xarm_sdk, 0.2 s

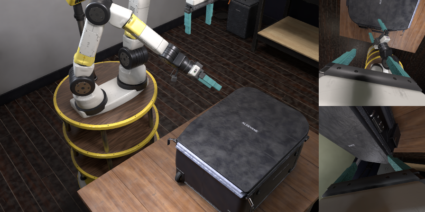R 544 282 349, 64 49 -59, -77 36 -53, 110. L 433 277 617, 0 0 -100, 0 -100 0, 110. Camera 1351 -655 1333, -59 45 -67, 63 77 -4
right.set_servo_cartesian([544.0, 282.5, 348.9, -138.3, 37.4, -87.1])
right.set_gripper_position(850)
left.set_servo_cartesian([432.8, 276.9, 617.1, 180.0, 0.2, 0.0])
left.set_gripper_position(850)

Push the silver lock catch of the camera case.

right.set_servo_cartesian([543.5, 251.5, 315.2, -128.8, 25.2, -84.5])
left.set_servo_cartesian([432.5, 277.1, 617.2, 180.0, 0.1, 0.0])
